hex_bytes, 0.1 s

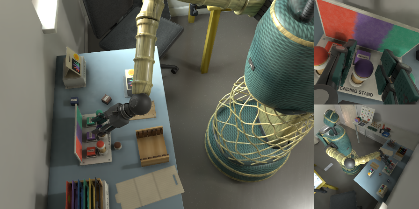R -252 1135 583, -78 61 -10, -13 0 99, 44. Camera 1240, -1 85 52, 100 1 0

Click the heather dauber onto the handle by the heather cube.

81A80B74F8008008009C9
